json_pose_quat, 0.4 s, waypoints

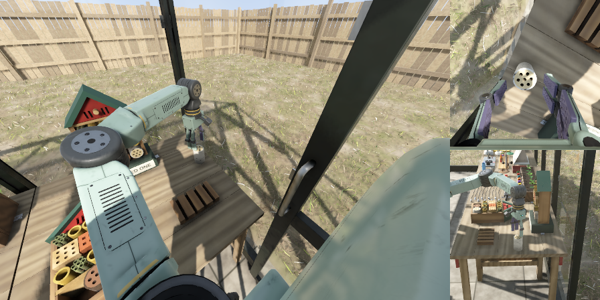R 761 -282 127, -1 0 -100, -45 89 1, 69. Base. Camera 224 -51 562, 61 -45 -65, -59 -80 0
{"arm": {"position": [0.761, -0.282, 0.127], "rotation": [0.003, 0.230, -0.973, -0.002], "gripper": 0.069}, "base": [0.000, 0.000, 0.000]}

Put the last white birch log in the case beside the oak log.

{"arm": {"position": [0.763, -0.281, 0.101], "rotation": [-0.001, 0.230, -0.973, 0.000]}}
